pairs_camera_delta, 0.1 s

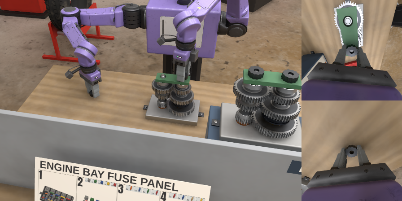R -256 -37 1333, 1 75 66, -69 -47 55, 35. L 121 -95 1120, 1 75 66, 48 -59 65, 34. Base. Camera 1662, -1 -75 -66

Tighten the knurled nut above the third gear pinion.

R: position x=+0 y=+0 z=+0 grip=-34 | L: position x=+0 y=+0 z=+0 rotation rx=+0.3 ry=+17.3 rz=+15.2 grip=-34 | base forward=+0 left=+0 turn_left=+0.0
